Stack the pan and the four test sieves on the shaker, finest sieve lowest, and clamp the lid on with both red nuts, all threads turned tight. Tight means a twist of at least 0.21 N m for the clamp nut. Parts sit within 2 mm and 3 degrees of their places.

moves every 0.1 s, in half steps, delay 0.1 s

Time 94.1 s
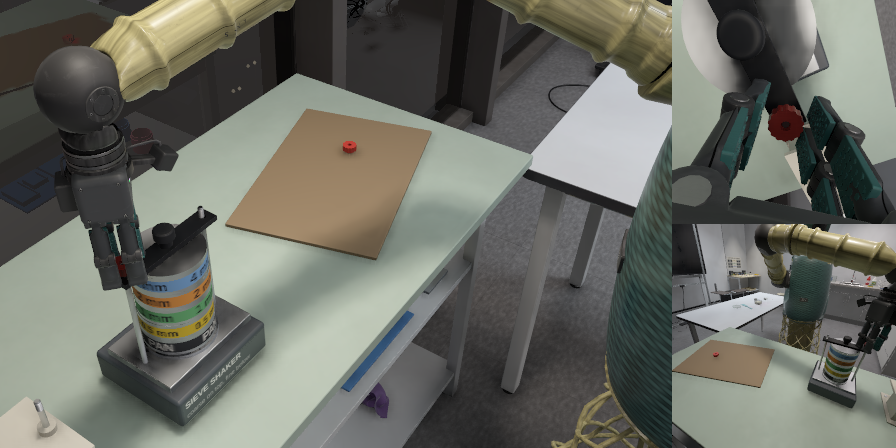C540 R434653418500600500535500406036e522580498

R500500500499394499500
R500500500499394499500e494520508
R499500499500394500500
R500500497500396500500
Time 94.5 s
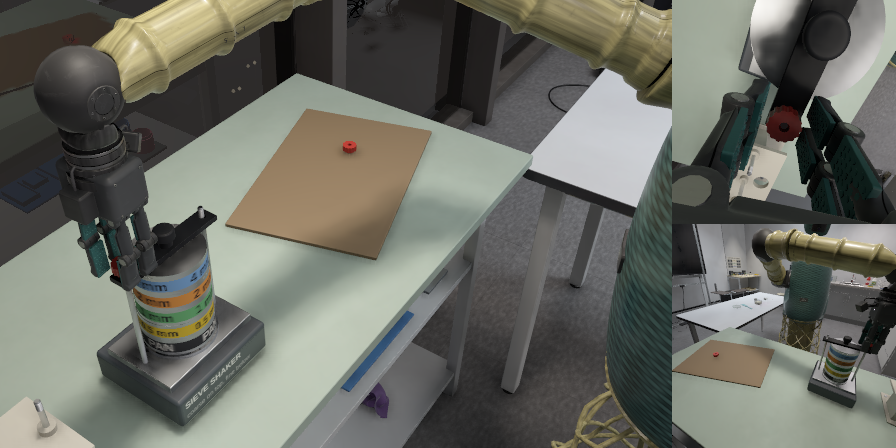C540 R434653418500600500592500460036e520586500

R501502499499396499500
R500500500499394499500
R500500500500394500500
R501500499500394500500
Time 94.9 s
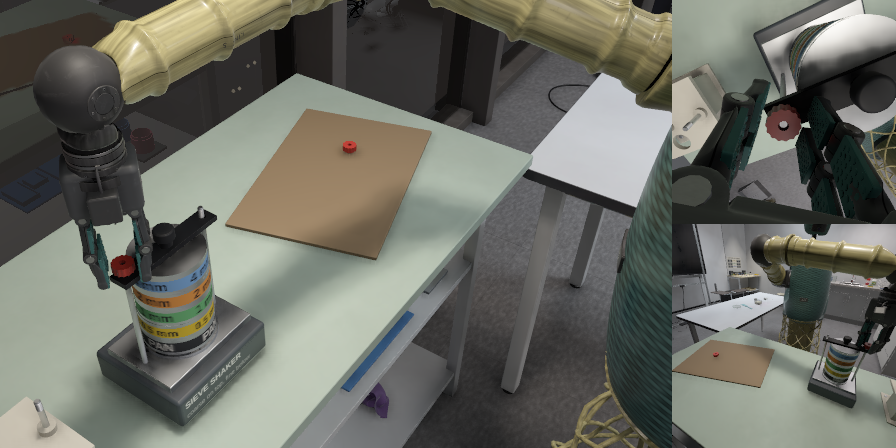C540 R434653418500600500593500537036e519591502

R501500499500394500500
R500500500500396500500
R500500500500398500500
R500498500499398499500
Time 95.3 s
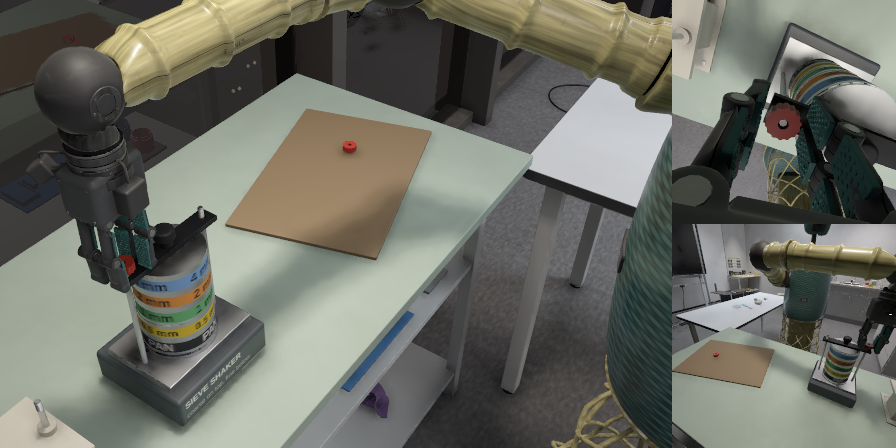C540 R434653417500600500538500592036e517596503

R500500500499400499500
R500500500500404500500
R501500499500434500500
R501500499500474500500
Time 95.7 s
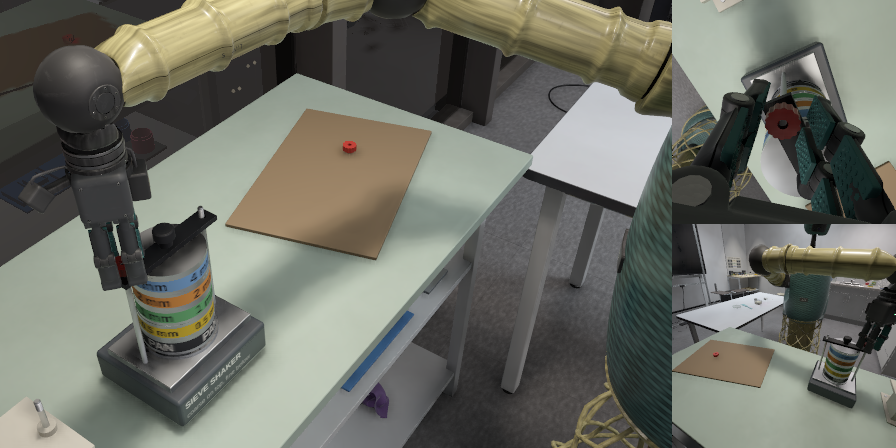C540 R434653418500600500464500593036e517599504

hold
R500500500500500500485
hold
hold
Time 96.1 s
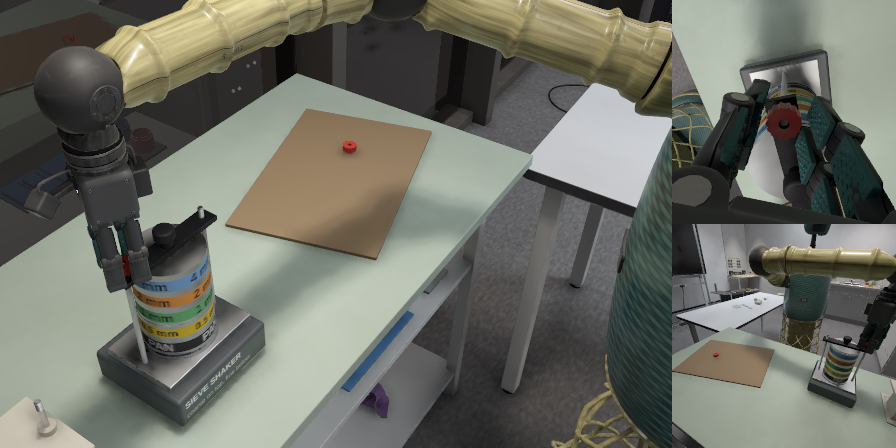C540 R434653417500600500454500589035e517600504

hold
hold
R500500500500500500495
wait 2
R500500500500542500500e506474497
R500500500501584501500
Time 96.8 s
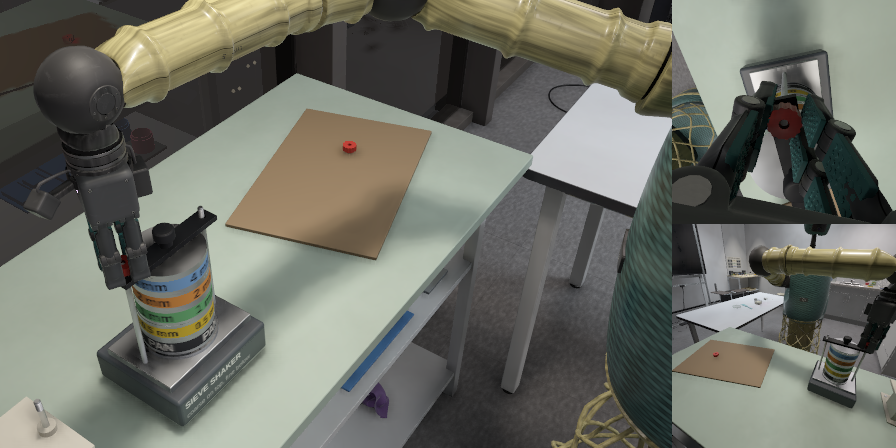C540 R434653417500600500454500589024e517600504

R500500500501602501500
R500500500500606500500
R499500501501606499500
R500500503503606500500
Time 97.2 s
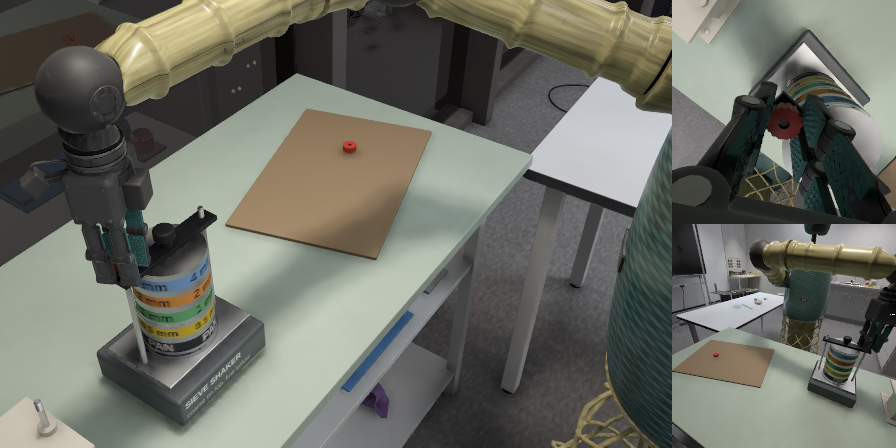C540 R434653417500600499522501598024e518594503

R500500503501604501500
R500500503501606501500
R500500503503606500500
R500500503503606500500
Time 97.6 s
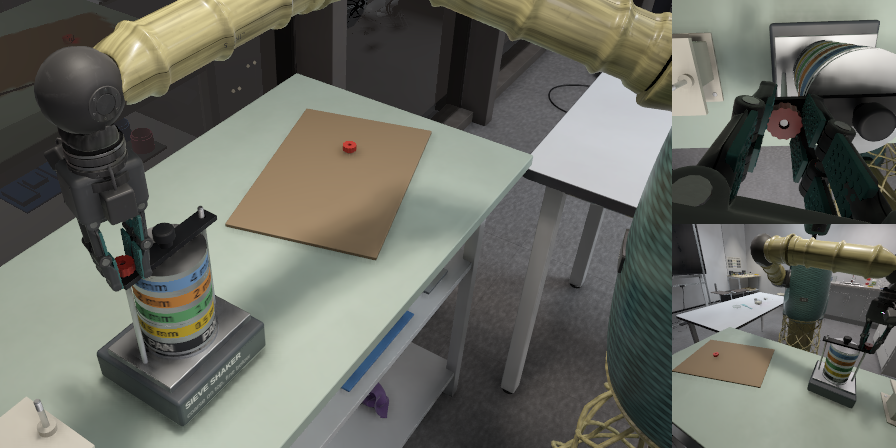C540 R434653417500600500585500552024e519589502

R500500503501606501500
R500500503500606500500
R500500503503606500500
R500500503503604500500
